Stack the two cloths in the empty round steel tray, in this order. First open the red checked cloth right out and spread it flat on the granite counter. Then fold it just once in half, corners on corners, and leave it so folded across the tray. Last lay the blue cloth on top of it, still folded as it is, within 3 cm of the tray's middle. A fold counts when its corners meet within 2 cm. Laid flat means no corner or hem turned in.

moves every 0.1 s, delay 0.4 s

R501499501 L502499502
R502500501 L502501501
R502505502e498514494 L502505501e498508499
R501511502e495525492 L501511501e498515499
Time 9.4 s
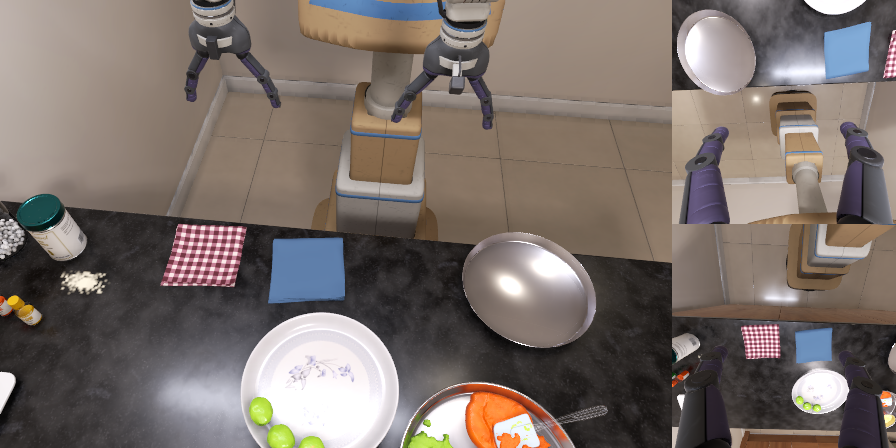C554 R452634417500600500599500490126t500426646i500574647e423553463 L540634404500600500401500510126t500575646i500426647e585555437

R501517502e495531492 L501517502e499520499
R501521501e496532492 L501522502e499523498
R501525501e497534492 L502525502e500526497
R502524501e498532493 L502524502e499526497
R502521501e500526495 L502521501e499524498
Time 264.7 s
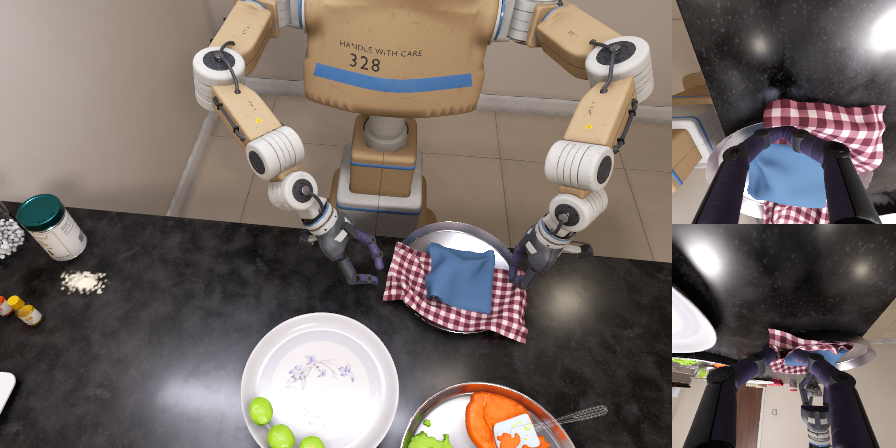C554 R514701371563574477534500594018t500483646i500517647e442639436 L584709374486599502490500401000t500505643i500495645e613624423

R511500497
R510500500
R509500502t500496499
R508499502i500501500
R506499502t500499500
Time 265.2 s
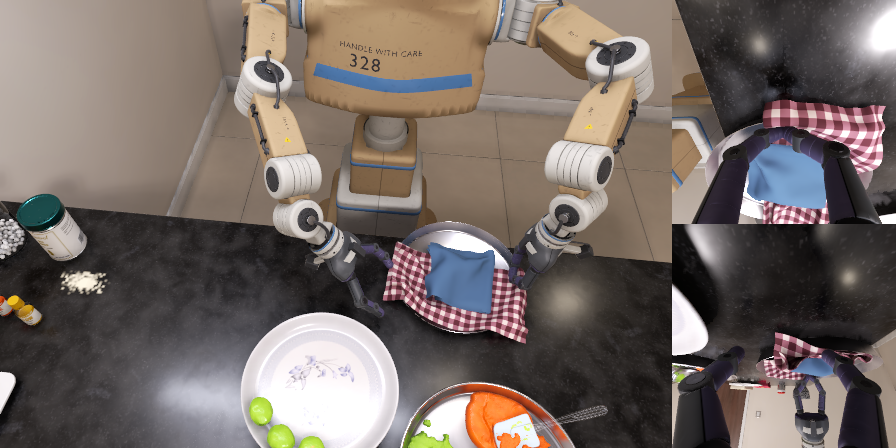C554 R519706365565574487521499598104t500439647i500560648e463643434 L585709373486599502490500401000t500505643i500495645e613624423

R503499503
hold
Rt500501500
hold
hold
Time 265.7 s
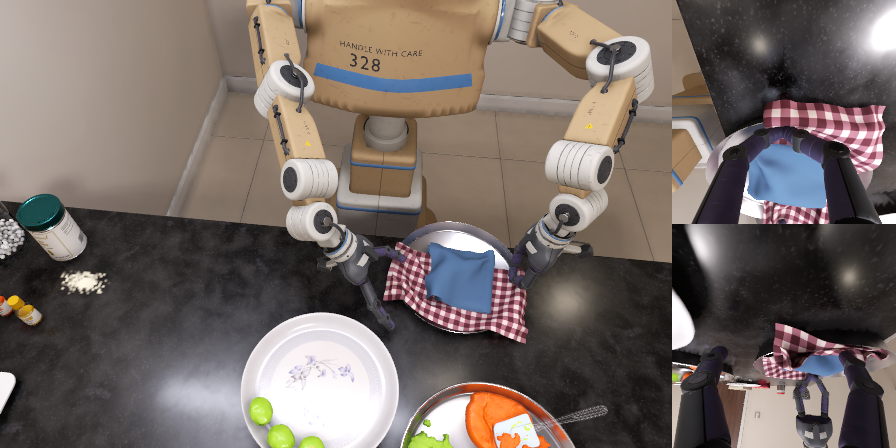C554 R524706364565575486521500598126t500426646i500573647e472645435 L585709374486599502490500401000t500505643i500495645e613624423

hold
R497498505
R496498506
R497498506
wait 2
R498497504
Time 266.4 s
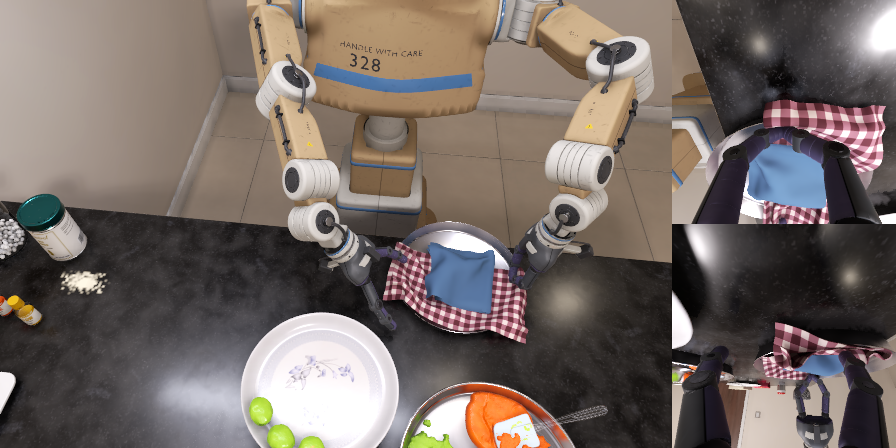C554 R525707364565574486521500598126t500427646i500573647e472646435 L585709374486599502490500401000t500505643i500495645e613624423

R497493505
R494489505
R487489508
R483491510
R487493508
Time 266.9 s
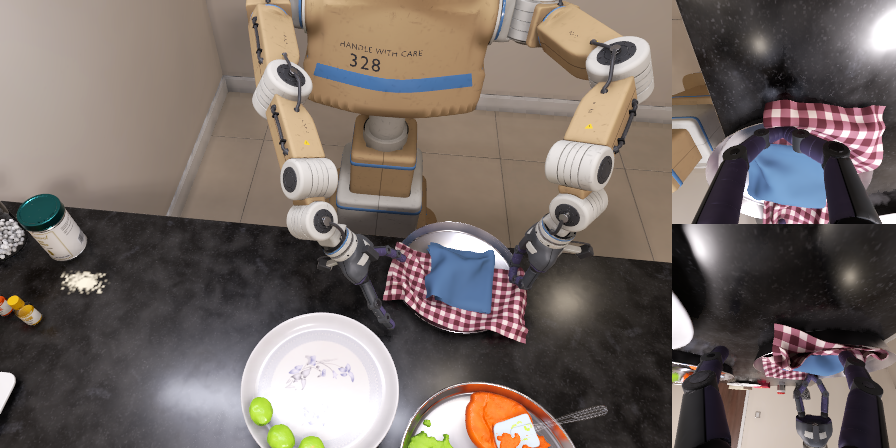C554 R524706364565574486521500598126t500427646i500573647e470645435 L585709374486599502490500401000t500505643i500495645e613624423

hold
hold
R500499504
hold
Rt500512500i500488500
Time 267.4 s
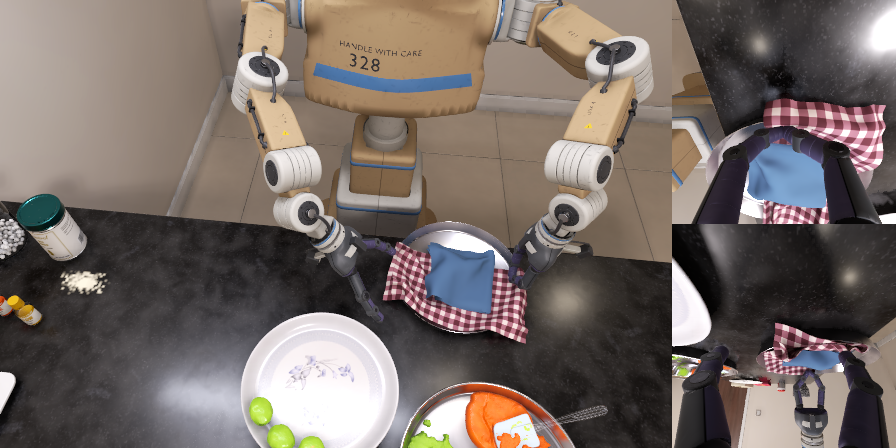C554 R519702366565574486521500598126t500427646i500573647e461640434 L584709374486599502490500401000t500505643i500495645e613624423

hold
Rt500510499i500489499
Rt500507499i500490499
Rt500506500i500489500
Rt500505500i500488500
Rt500506500i500487500
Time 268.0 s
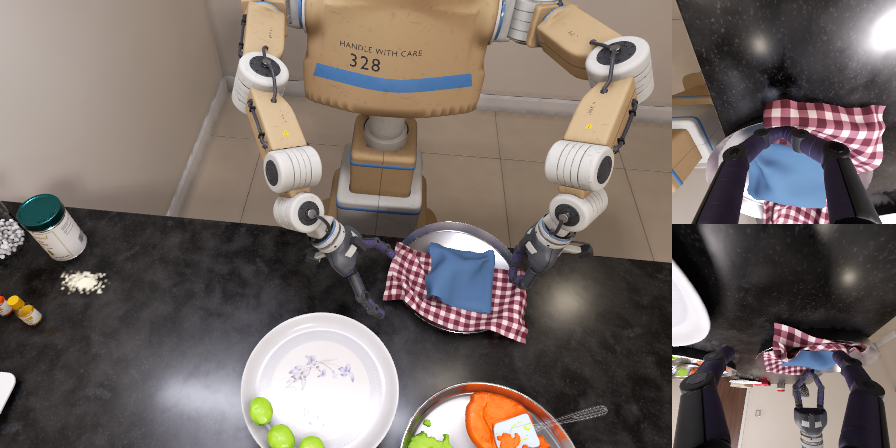C554 R519702366565574486521500598110t500436646i500563647e461640434 L584709374486599502490500401000t500505643i500495645e613624423

Rt500507500i500488500
Rt500508500i500488500
Rt500508500i500488500
Rt500508500i500488500
Rt500508500i500488500
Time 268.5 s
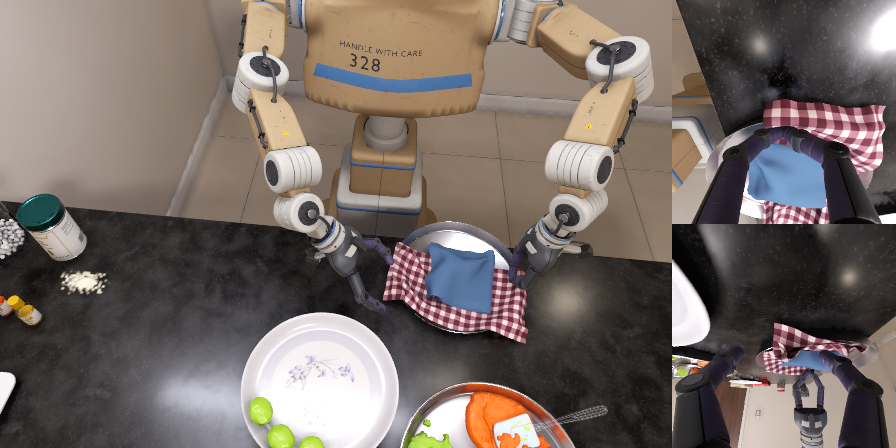C554 R519702366565574486521500598084t500446646i500547646e461640434 L584709374486599502490500401000t500505643i500495645e613624423

Rt500511500i500488500
Rt500512500i500488500
Rt500512500i500489500
Rt500512500i500495500
Rt500512500i500496500
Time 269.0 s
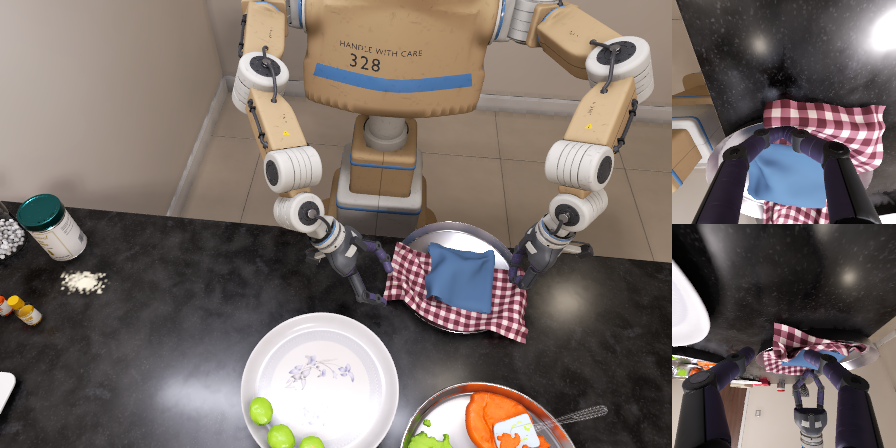C554 R519702366565574486521500598053t500459646i500529647e461640434 L584709374486599502490500401000t500505643i500495645e613624423

Ri500499500
Rt500505498i500488496
Rt500504500i500499500
Rt500506498i500492497
Rt500502501i500504502
